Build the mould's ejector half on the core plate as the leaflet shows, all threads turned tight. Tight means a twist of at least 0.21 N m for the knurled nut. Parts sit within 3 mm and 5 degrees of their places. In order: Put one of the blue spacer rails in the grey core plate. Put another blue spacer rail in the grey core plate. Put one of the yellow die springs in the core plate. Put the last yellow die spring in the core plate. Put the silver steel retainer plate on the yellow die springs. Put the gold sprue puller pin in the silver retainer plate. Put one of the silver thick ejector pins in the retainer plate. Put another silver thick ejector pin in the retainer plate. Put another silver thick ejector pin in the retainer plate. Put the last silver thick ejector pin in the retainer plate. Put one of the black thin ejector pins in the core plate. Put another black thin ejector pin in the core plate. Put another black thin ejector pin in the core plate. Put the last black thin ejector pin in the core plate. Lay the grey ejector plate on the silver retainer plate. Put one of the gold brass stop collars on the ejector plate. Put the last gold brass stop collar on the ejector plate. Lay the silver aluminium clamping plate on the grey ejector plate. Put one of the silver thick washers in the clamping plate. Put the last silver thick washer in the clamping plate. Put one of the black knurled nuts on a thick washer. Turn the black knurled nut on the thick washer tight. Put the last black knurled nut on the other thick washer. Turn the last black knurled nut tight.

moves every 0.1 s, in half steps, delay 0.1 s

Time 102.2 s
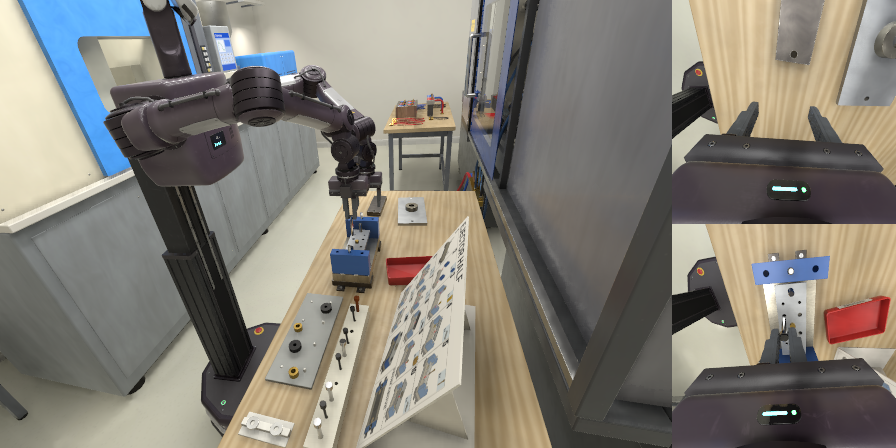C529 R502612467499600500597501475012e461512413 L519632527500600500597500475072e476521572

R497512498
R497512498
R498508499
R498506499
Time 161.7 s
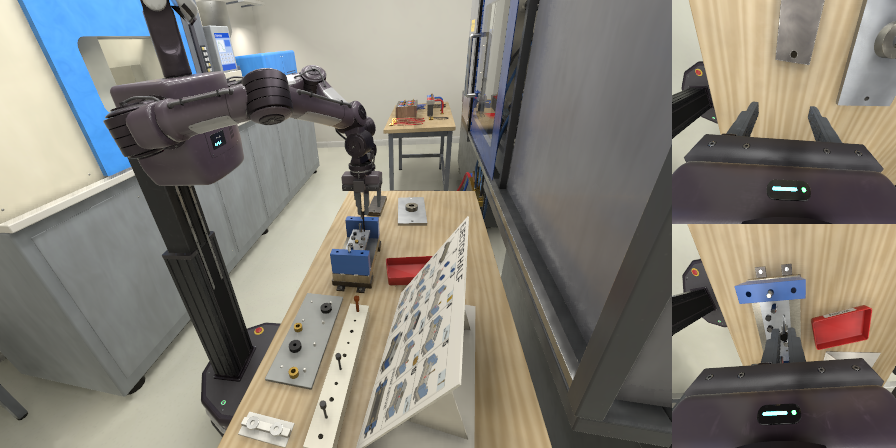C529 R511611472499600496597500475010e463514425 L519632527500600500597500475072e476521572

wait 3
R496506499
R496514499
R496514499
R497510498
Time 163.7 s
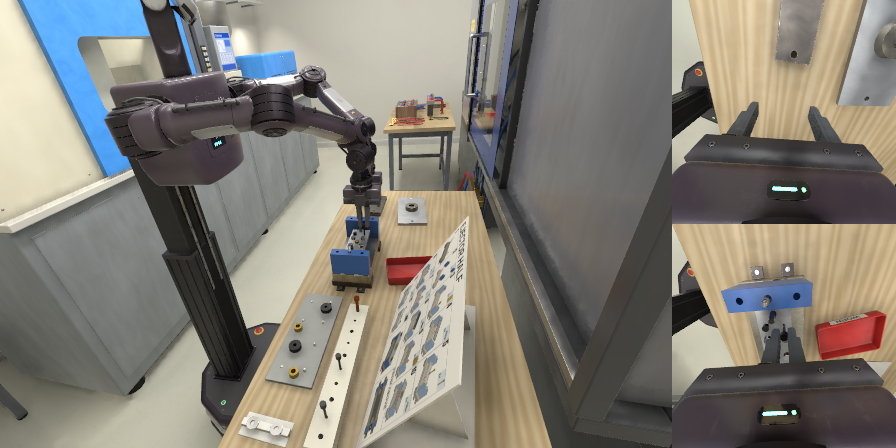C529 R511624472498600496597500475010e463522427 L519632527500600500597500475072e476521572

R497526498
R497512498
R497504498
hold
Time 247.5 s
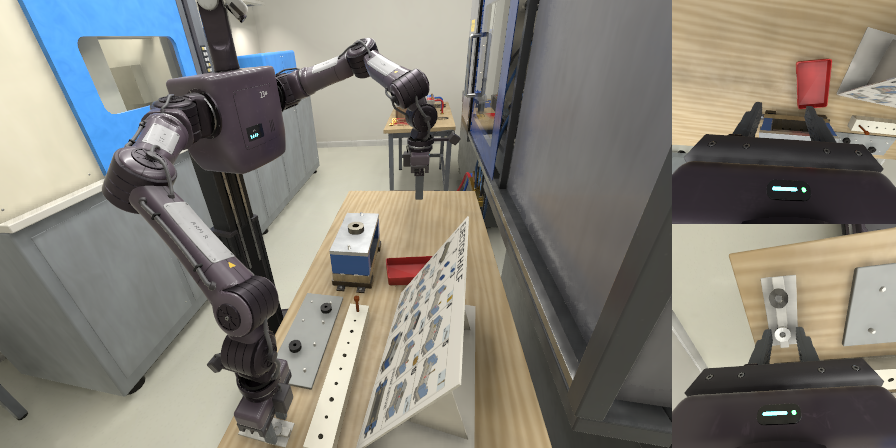C529 R457649335500600500528500596033e413536380 L553595464500600500476500403061e522505530

hold
R499496504500500500466
hold
hold
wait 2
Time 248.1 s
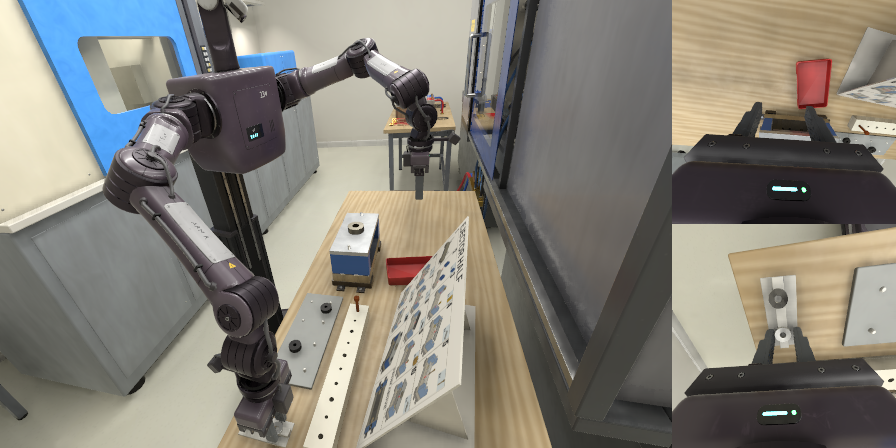C529 R457649335500600500528500596023e413536380 L553595464500600500476500403061e522505530

hold
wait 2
R499482504
R500464510
R506450528
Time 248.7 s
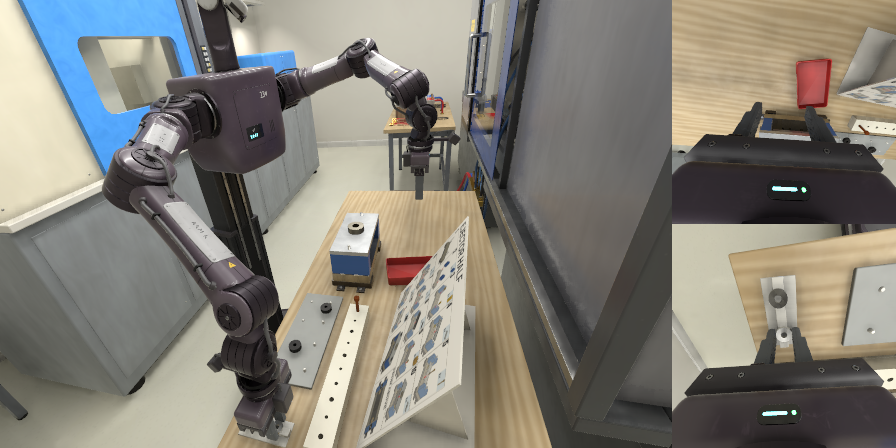C529 R458647335500600500528500596022e412535379 L553595464500600500476500403061e522505530

R515442548
R525446571
R533458590
R537464598
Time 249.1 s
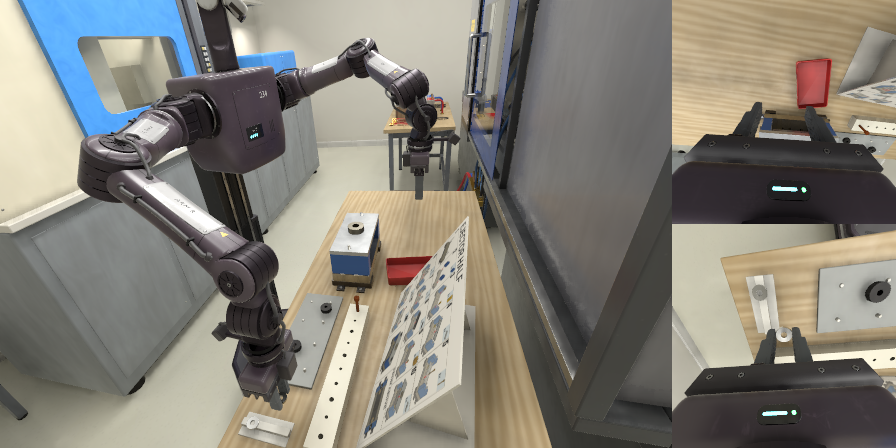C529 R461636345500600499528500596022e405528378 L552595464500600500476500403061e522505530

R537464598500498500500e508484499
R537464598
R537464598
R536466600
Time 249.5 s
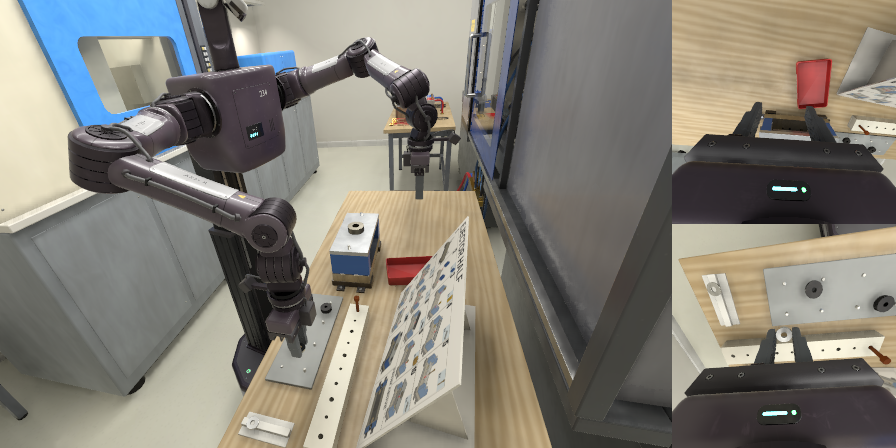C529 R470628366500600499527501596022e404525378 L553595464500600500476500403061e522505530

R537464598503498500500
R537464598
R537464598500498500500e554486509 Le497504490
R537464598
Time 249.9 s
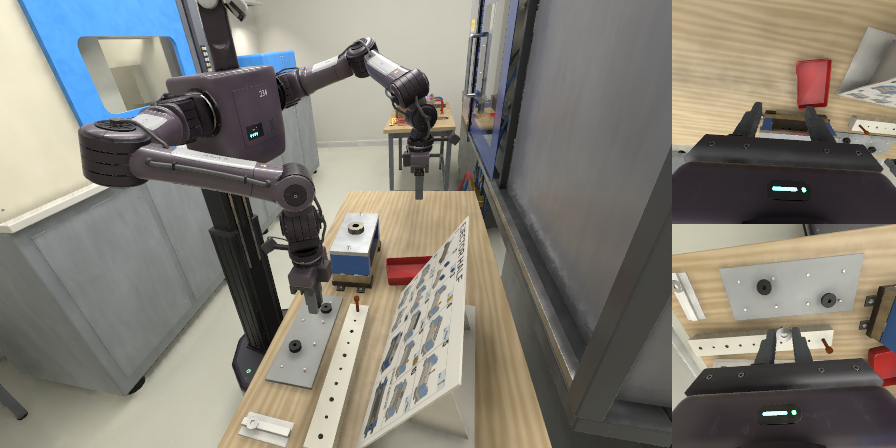C529 R478621387500600500527500596022e410523378 L552595464500600500476500403061e522505530

R536464600e568476518
R536464600e571468523
R537464598500498500500e575458531
R537466598e575466537
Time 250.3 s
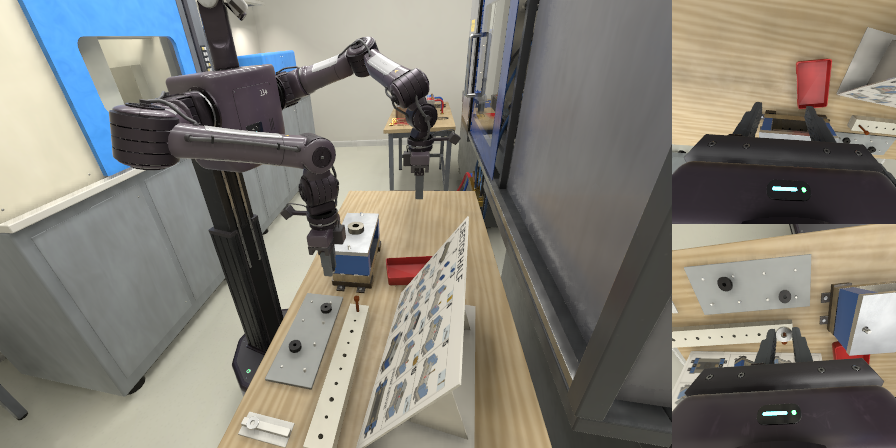C529 R487613409500600500526500597022e423518382 L553595464500600500476500403061e522505530

R537464598e574468541
R533470590e569470545
R529480579e560480543
R518500555
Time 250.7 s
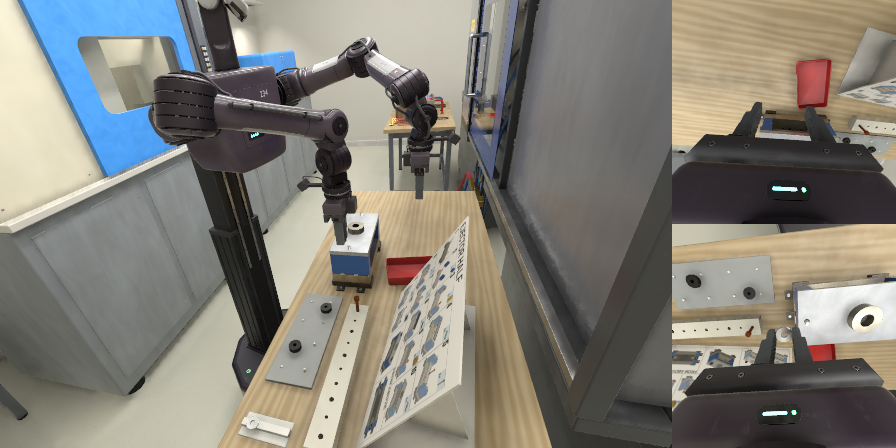C529 R495606430500600499525501597022e439510391 L553595464500600500476500403061e522505530

R509514530
R504520511
R499516502
R497508500500498500500
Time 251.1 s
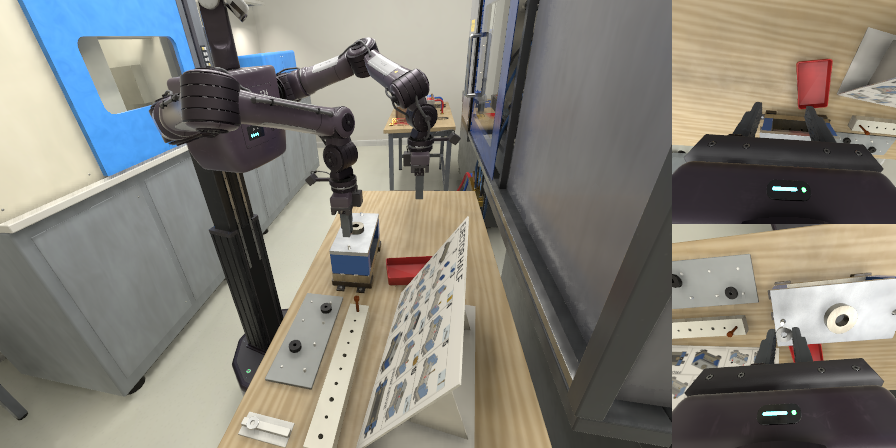C529 R498608438500600500525501597022e446511395 L553595465500600500476500403061e522505530

hold
hold
hold
R497498500
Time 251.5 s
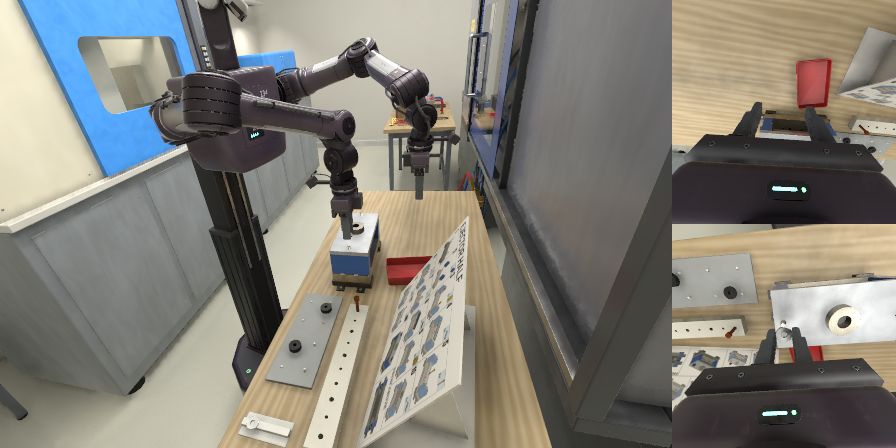C529 R498609438500600500524500597022e446511395 L553595464500600500476500403061e522505530

R497498498
R497500498
hold
hold
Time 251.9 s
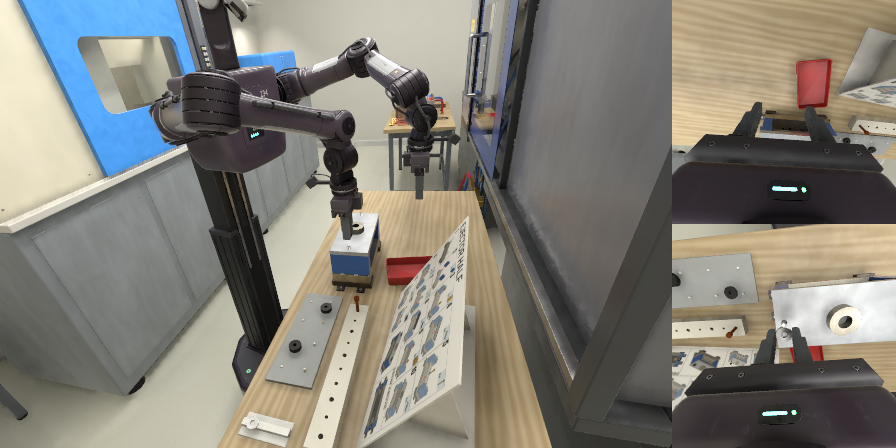C529 R498609438500600500524500597022e445511395 L553595464500600500476500403061e522505530

hold
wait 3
R498508503
R498520503
R497526500501500498500
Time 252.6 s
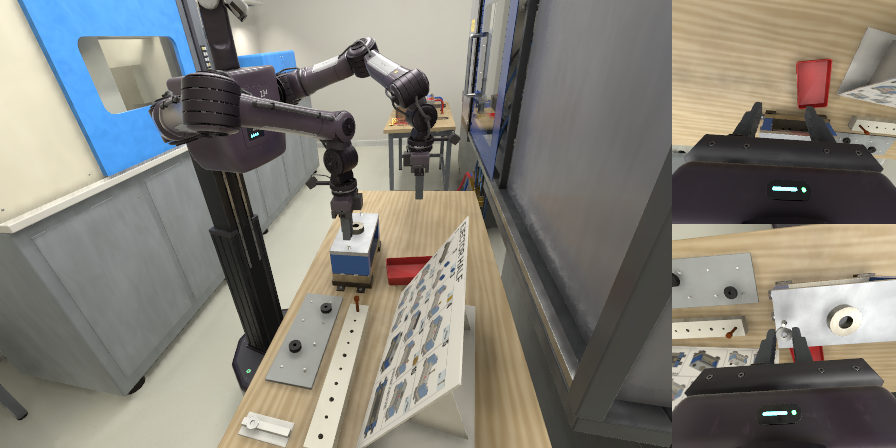C529 R498610438500600500524500597022e446512395 L553595464500600500476500403061e522505530

R497522500
R499516502
R499510502
R499508502
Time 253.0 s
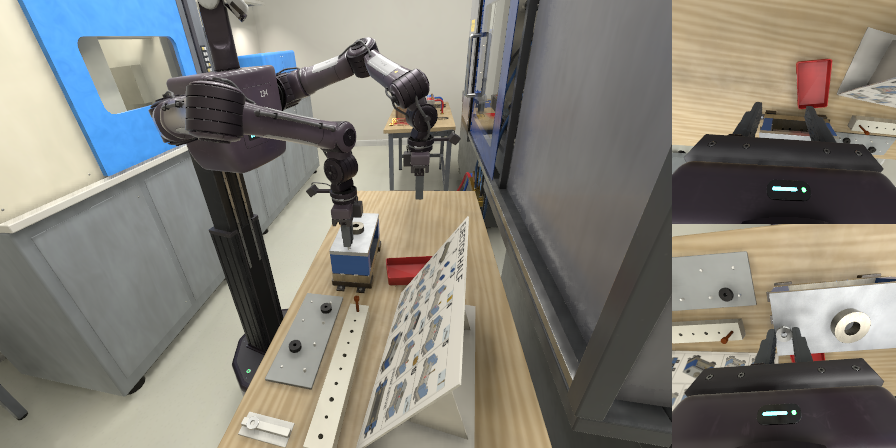C529 R498616438500600500524500597022e446515395 L553595464500600500476500403061e522505530

R497508500
R497508500
R498506503
R498502503
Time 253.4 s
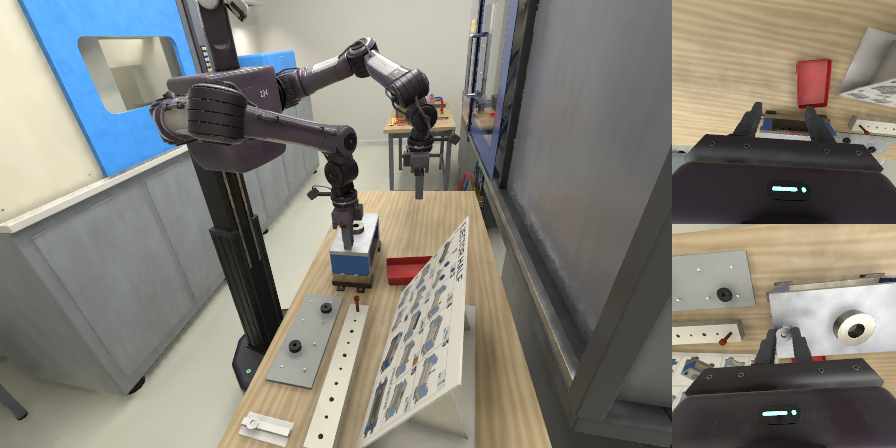C529 R498618438500600500524500597022e447516395 L553595464500600500476500403061e522505530

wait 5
R499498504
hold
hold
R499502504
R499506502
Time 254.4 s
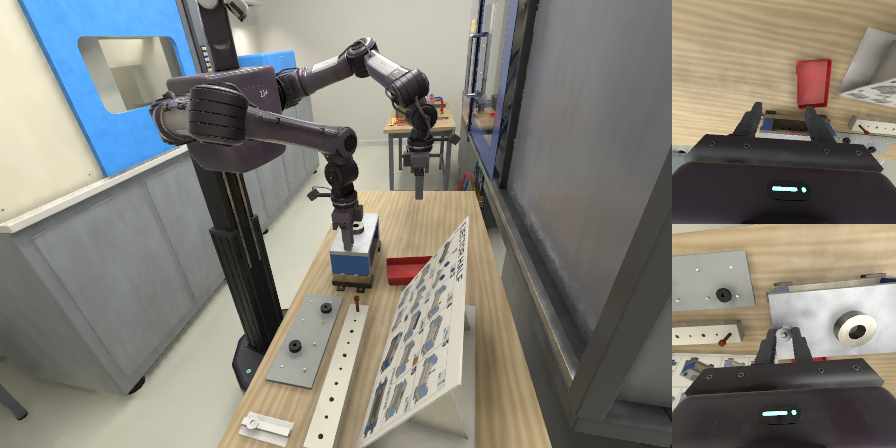C529 R498618438500600500525500597022e447516395 L553595464500600500476500403061e522505530

R499508502
R499506502
hold
hold
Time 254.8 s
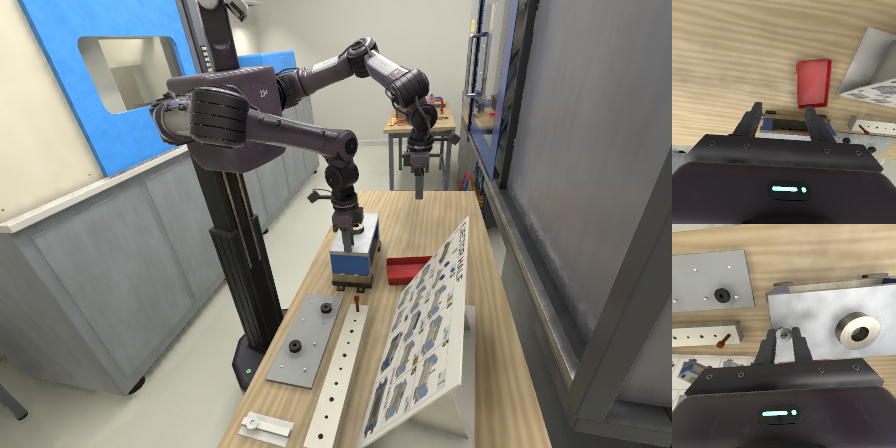C529 R498620438500600500524500597022e447517395 L553595464500600500476500403061e522505530

hold
R499500504500500500512
hold
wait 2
R497498500
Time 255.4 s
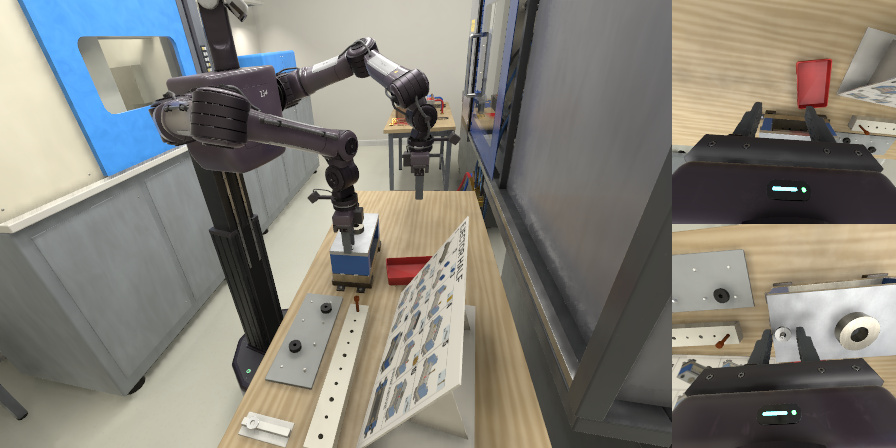C529 R498620438500600500524500597034e447517395 L553595464500600500476500403061e522505530

hold
R497490500
R497478500
R493466492
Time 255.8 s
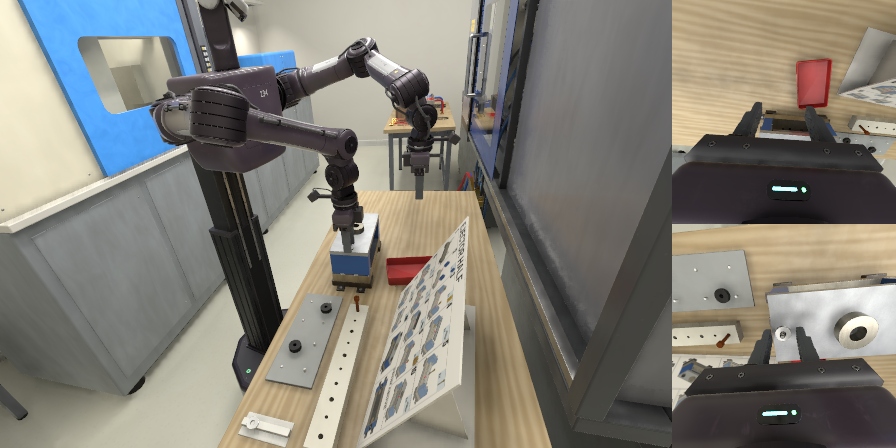C529 R498619438500600500524500597034e447517395 L553595464500600500476500403061e522505530

R485462478
R474474456
R463492435500502500500e448492466
R454510420e441498466
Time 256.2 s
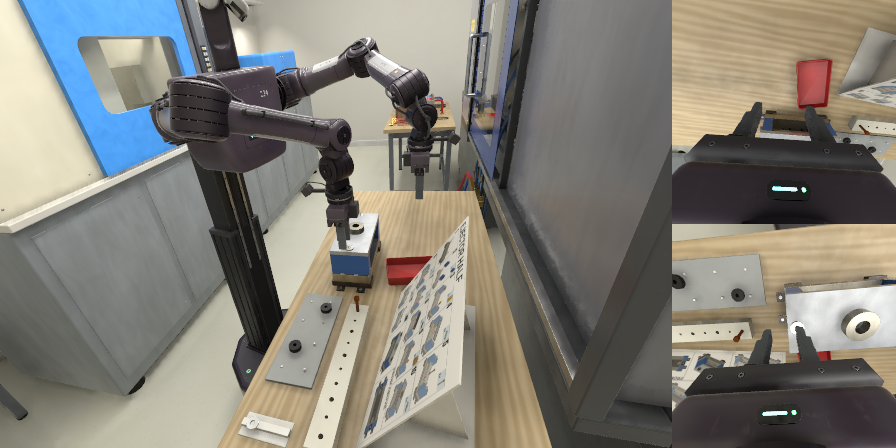C529 R494612431500600500525500597034e441513391 L553595465500600500476500403061e522505530

R453518414e435502466
R452520413
R453518414500502500500
R450520415
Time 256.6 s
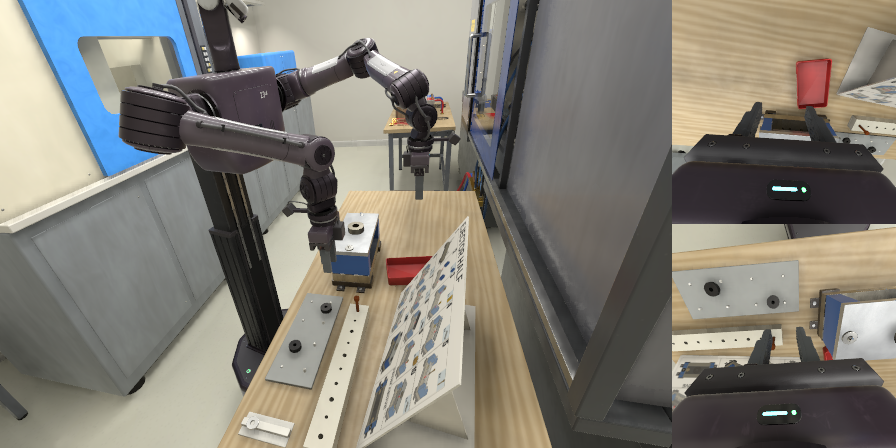C529 R484616411500600501525499597034e426513383 L552595464500600500476500403061e522505530

R450520415
R452520416e444522486
R453520414499502502500e447522489
R453520414
